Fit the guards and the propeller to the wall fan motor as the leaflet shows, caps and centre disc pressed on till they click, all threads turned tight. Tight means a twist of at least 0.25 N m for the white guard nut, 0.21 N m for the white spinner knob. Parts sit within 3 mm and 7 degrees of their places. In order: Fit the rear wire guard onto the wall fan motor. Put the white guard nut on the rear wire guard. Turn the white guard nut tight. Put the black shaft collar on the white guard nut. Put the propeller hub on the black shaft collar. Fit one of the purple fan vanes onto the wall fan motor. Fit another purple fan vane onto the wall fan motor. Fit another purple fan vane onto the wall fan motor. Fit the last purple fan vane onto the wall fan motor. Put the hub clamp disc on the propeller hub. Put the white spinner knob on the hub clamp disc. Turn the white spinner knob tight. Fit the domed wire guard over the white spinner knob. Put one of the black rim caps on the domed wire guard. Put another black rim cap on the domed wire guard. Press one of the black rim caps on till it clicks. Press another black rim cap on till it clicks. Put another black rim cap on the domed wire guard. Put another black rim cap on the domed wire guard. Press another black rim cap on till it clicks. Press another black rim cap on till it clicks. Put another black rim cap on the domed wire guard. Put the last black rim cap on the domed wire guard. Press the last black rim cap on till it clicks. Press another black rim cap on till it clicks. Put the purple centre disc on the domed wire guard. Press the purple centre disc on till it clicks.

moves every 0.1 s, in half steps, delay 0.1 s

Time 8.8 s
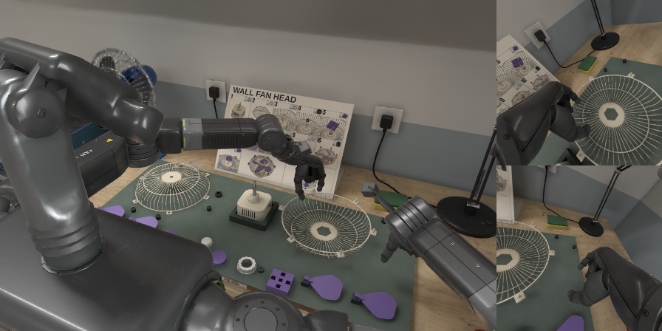C533 R578650393485597519580500560032t515514625i515579625m506544574r490540566l479539560e580596291 L539649445514597480420499440032t515485624i515421626m506457574r490460566l479461559e434596423

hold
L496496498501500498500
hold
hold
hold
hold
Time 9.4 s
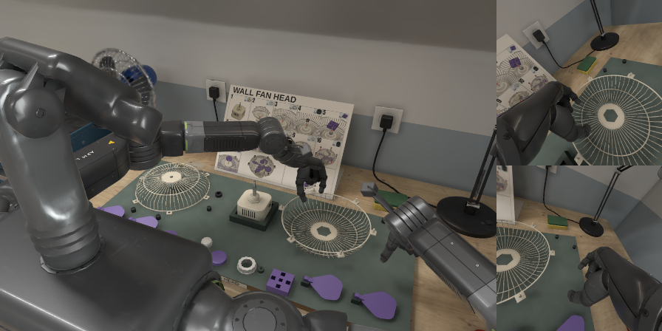C533 R578649393485597519580500560032t515514625i515579625m506544574r490540566l479539560e580596291 L540649445514597481420500440032t515485624i515421626m506457574r490460566l479461559e436597423

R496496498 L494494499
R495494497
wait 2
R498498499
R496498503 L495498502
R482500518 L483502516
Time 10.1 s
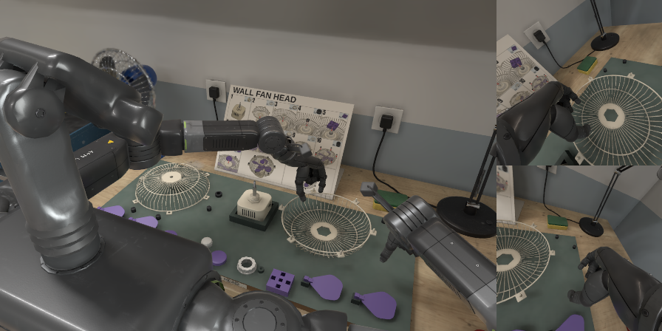C533 R578649393485597519580500560032t515514625i515579625m506544574r490540566l479539560e580596291 L539649445514597481420500440032t515485624i515421626m506457574r490460566l479461559e435597423

R467504535 L466504533
R457506548 L456508545
R452510553 L452512548e472506513
R462526542e502502556 L463528535
R477542524 L477542520
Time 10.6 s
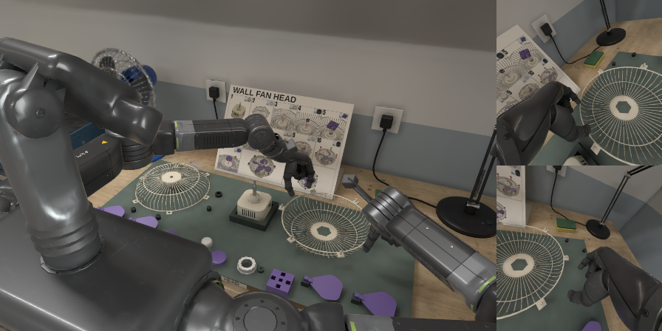C533 R569651403485597519580500560032t515514625i515579625m506544574r490540566l479539560e581597304 L531651454515597481420500440032t515485624i515421626m506457574r490460566l479461559e429599426

R489546510 L491546505
R495542502 L498540499
R494524504 L502524492
R490506506 L503506490
R489496508 L503498490
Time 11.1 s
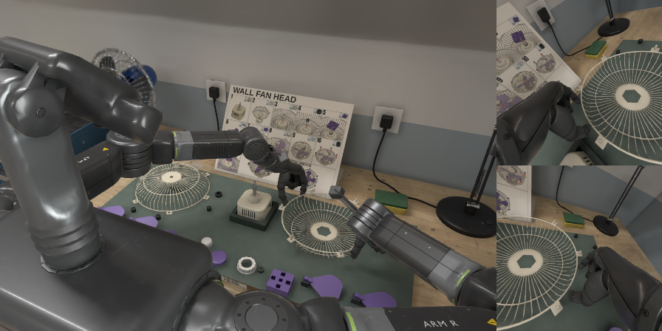C533 R566662407485597519580500560032t515514625i515579625m506544574r490540566l479539560e581600310 L529662456514597481420500440032t515485624i515421626m506457574r490460566l479461559e428605425

R489496508 L502496492
R493496505 L502496492
hold
L501498494t501501501
Rt502500500 Lt502501501
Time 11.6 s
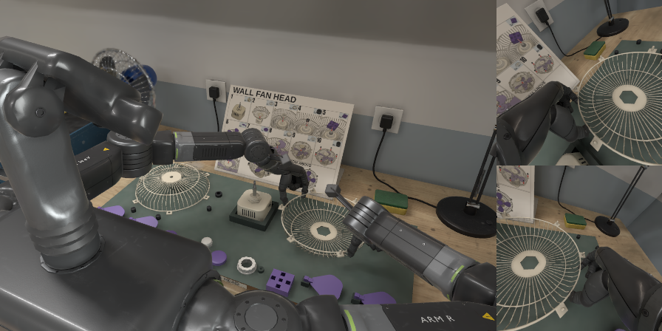C533 R565662409485597519580500560033t514514624i514579625m506544574r490540566l479539560e581600312 L530662455514597481420500440032t514485624i515421626m506457574r490460566l479461559e429604425

hold
Ri501500500
R495494502t503500500 L501494494
R496476503 L498476495498498499500t503500500
R496454505503498499500 L496456494
R492434507503492499500 L486436493500494500500t503499500
R487422514500486500500t504501500 L472422493500488500500i501500500e469444514
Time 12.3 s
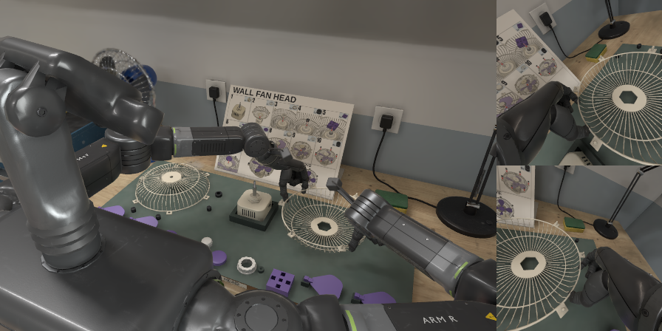C533 R565656409486597520579500561033t514514624i515579625m506544574r490540566l479539560e581599311 L529656455515597481421500439033t514486625i514421626m506457574r490460566l479461559e428602426

R475418524500484500500e500472513 L456420494500484500500t503499500
R465424532500482500500i501500501e499470526 L443424499500482500500
R457432539500478500500e498472537 L430432502498480499500t504500500
R449440542500476500500 L421442502498478499500i502500499
R442450543500476500500t504500500 L419452503498478499500t504500499
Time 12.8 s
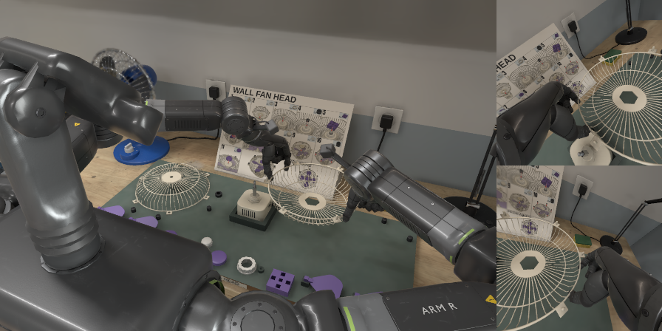C533 R558638417482597516568500573033t514514624i515580626m506544574r490540566l479539560e581592316 L515638456518597484433500426032t514486625i515420625m506457574r490460566l479461559e413587430

R438456546500476500500 L416456504500478500500i501500500
R433464547502476501500 L411464504500478500500
R430470548502478501500i501499499 L411470504500480500500e425478495
R427478549500478500500 L411478506498480499500e427480491
R423484549502480501500 L412486508498482499500t503500501
